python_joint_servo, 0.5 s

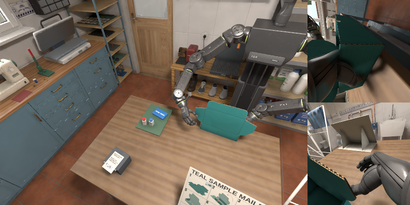R joints 53 42 -66 47 139 -52 -28, 608 -248 990, -17 77 -61, 98 22 0, 48, tips 13 9 105, 17 70 105, 4 70 105, -11 70 102, -23 72 92. L joints 68 24 -125 96 -15 -37 51, 476 14 875, 62 10 -78, -15 99 0, 4, tips 11 -31 103, 18 -47 104, 4 -48 104, -10 -50 101, -23 -48 92. Torso joints 875. Base. Camera 1258 -70 1832, -55 -43 -71, -53 84 -9
right.servo_j([0.921, 0.733, -1.147, 0.820, 2.426, -0.906, -0.481])
right.gripper.move(0.048)
right.move_thumb(0.013, 0.009, 0.105)
right.move_index(0.017, 0.070, 0.105)
right.move_middle(0.004, 0.070, 0.105)
right.move_ring(-0.011, 0.070, 0.102)
right.move_little(-0.023, 0.072, 0.092)
left.servo_j([1.189, 0.425, -2.178, 1.676, -0.265, -0.645, 0.893])
left.gripper.move(0.004)
left.move_thumb(0.011, -0.031, 0.103)
left.move_index(0.018, -0.047, 0.104)
left.move_middle(0.004, -0.048, 0.104)
left.move_ring(-0.010, -0.050, 0.101)
left.move_little(-0.023, -0.048, 0.092)
torso.move(0.875)
base.move(0.000, 0.000, 0.000)

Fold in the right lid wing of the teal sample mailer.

right.servo_j([0.702, 0.915, -1.071, 1.258, 2.497, -0.619, -0.381])
right.gripper.move(0.047)
right.move_thumb(0.013, 0.010, 0.105)
right.move_index(0.017, 0.069, 0.105)
right.move_middle(0.004, 0.069, 0.106)
right.move_ring(-0.011, 0.069, 0.102)
right.move_little(-0.023, 0.071, 0.092)
left.servo_j([1.157, 0.425, -2.169, 1.646, -0.314, -0.639, 0.905])
left.gripper.move(0.000)
left.move_thumb(0.016, -0.059, 0.089)
left.move_index(0.017, -0.033, 0.098)
left.move_middle(0.004, -0.044, 0.102)
left.move_ring(-0.010, -0.049, 0.101)
left.move_little(-0.022, -0.046, 0.091)
torso.move(0.874)
